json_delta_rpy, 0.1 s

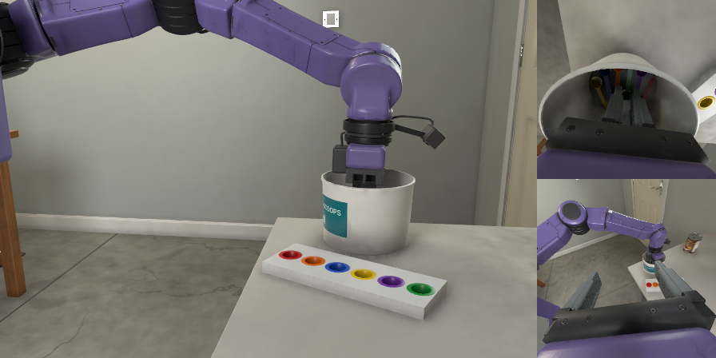R 376 -14 343, 40 84 -38, 91 -42 2, 94. L 623 186 23, -2 -1 -100, -16 -99 1, 17. Camera 543 -497 262, -8 97 -24, 100 8 -1

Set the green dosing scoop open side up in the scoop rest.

{"left": {"position": {"x": 0.1, "y": 0.0, "z": 7.9}, "grip": 0.15}}
